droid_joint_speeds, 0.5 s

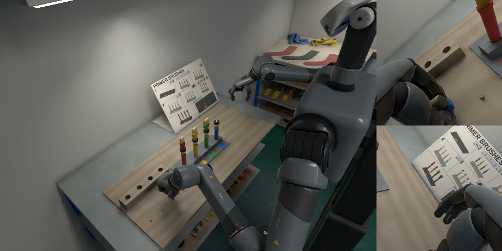R joints -11 64 0 133 54 -63 16, 476 -311 174, 1 0 -100, 94 35 0, 55, tips 16 10 124, 27 82 124, 6 82 124, -13 40 67. L joints -14 44 -13 125 23 -61 26, 471 298 62, 0 -1 -100, -100 9 -1, 8, tips 17 -33 123, 24 -58 124, 6 -56 124, -13 -40 65. Torso joints 750. Camera 38 711 875, 48 -61 -63, -81 -58 -6

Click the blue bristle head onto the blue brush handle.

[0.00, 0.00, 0.00, 0.00, 0.00, 0.00, 0.00, 0.43, 0.000, 0.000, 0.000, 0.000, 0.000, 0.000, 0.000, 0.000, 0.000, 0.000, 0.000, 0.000, 0.36, 0.05, -0.10, 0.36, 0.04, -0.60, 0.29, 1.00, 0.002, -0.011, -0.007, 0.000, 0.008, -0.004, 0.000, 0.008, -0.004, 0.000, 0.000, -0.009, 0.001]
